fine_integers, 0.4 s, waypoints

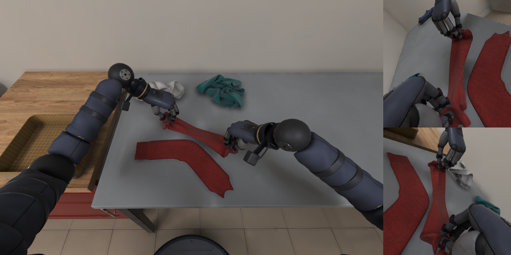R 441 -138 898, 6 5 -100, 79 60 7, 0, tips 18 49 120, 24 60 126, 4 55 124, -13 51 122, -28 53 109. L 560 92 897, 0 -7 -100, -3 100 -7, 0, tips 16 -47 120, 19 -60 126, 4 -57 124, -12 -53 122, -28 -55 110. Base. Head 0 52. Camera 125 0 1406, 62 0 -79, 0 -100 0
44060,-13823,89782,13783,27853,1031,0,1847,4890,12010,2431,5995,12625,436,5458,12429,-1286,5122,12168,-2790,5310,10930,55985,9196,89731,-406,31386,-1086,0,1606,-4706,11980,1888,-6042,12570,380,-5690,12432,-1217,-5300,12206,-2785,-5459,10958,0,0,0,15,9074

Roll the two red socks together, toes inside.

40073,-10897,89354,13549,28047,995,0,1925,7066,10769,1986,3787,11690,430,4762,12104,-1286,5112,12167,-2784,5306,10930,51704,12293,89319,-670,31339,-1083,0,1898,-6879,10779,1957,-3885,11676,453,-4846,12032,-1218,-5367,12204,-2777,-5455,10958,-1,0,4,7,9070
